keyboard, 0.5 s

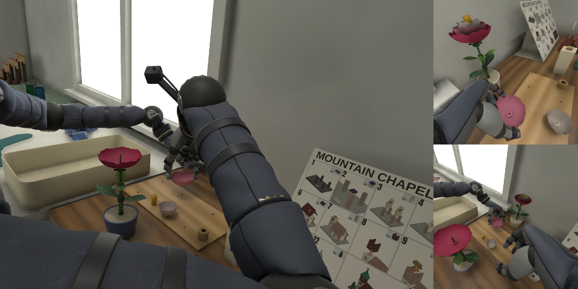R -65 252 554, -42 89 18, 40 0 92, 18, tips 15 23 124, 15 70 126, 6 44 74, -10 40 66, -21 39 59. L -66 420 817, 9 88 -47, -98 0 -18, 48, tips 16 -3 126, 15 -88 126, 6 -44 64, -10 -41 57, -22 -41 52. Camera 503, 4 35 94, 99 -11 0

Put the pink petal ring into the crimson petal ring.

L> a25 r91 s46 e13 x15 thumb -1 -3 0 index 0 2 0 ring -1 -1 -1
